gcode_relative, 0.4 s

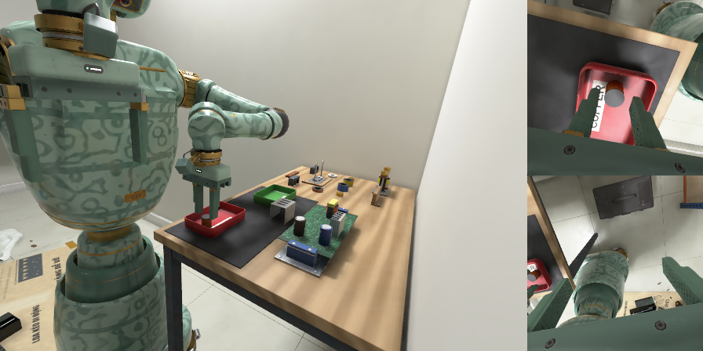R 426 -210 228, 0 0 -100, 0 -100 0, 110. L 371 46 49, 0 0 -100, -100 1 0, 37. Base. Camera 761 -361 316, -48 83 -29, 85 52 8

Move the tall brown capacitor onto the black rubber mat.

T2 G91 G1 X53.8 Y17.1 Z38.6
